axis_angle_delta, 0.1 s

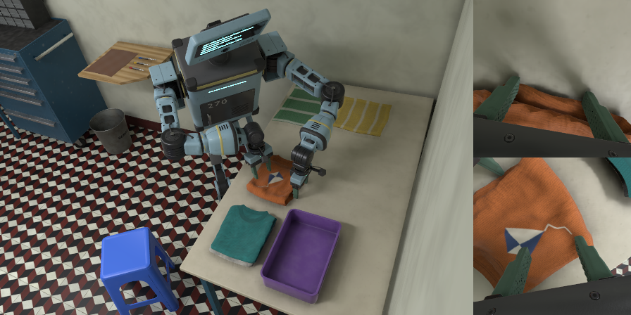R 463 25 887, 11 4 -99, 28 -96 -1, 58. L 539 163 794, -5 -3 -100, 65 -76 -1, 82. Base. Camera 1556 -263 2118, -70 12 -70, 30 94 -13

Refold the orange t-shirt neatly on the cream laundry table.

right position: 2.3 -0.4 -0.3; rotation: 0.05 -0.18 0.98 7.7; gripper: 5.5
left position: 0.0 0.0 -0.3; rotation: -0.85 -0.52 -0.09 0.4
base: 0.0 0.0 0.0
